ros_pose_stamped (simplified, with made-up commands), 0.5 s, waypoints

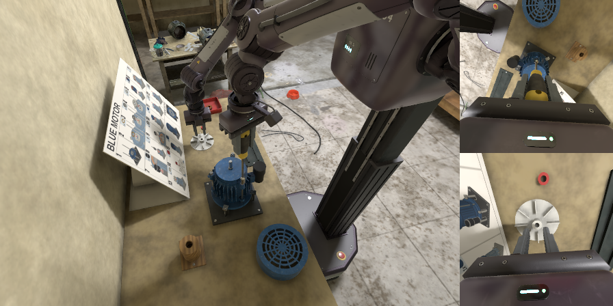R 534 -337 65, 1 0 -100, -100 1 -1, 26. L 449 61 360, -1 1 -100, 92 38 0, 32. Base. Camera 577 473 821, -14 -65 -75, -97 25 -3
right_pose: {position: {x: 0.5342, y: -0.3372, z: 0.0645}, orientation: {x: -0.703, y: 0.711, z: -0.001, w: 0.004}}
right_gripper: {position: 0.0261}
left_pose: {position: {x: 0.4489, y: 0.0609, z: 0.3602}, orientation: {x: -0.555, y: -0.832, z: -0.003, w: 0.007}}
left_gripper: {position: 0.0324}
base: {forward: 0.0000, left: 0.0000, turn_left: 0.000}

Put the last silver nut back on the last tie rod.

right_pose: {position: {x: 0.5345, y: -0.3370, z: 0.0645}, orientation: {x: -0.703, y: 0.711, z: 0.000, w: 0.004}}
left_pose: {position: {x: 0.4527, y: 0.0608, z: 0.3574}, orientation: {x: -0.927, y: -0.376, z: -0.002, w: 0.001}}
left_gripper: {position: 0.0000}
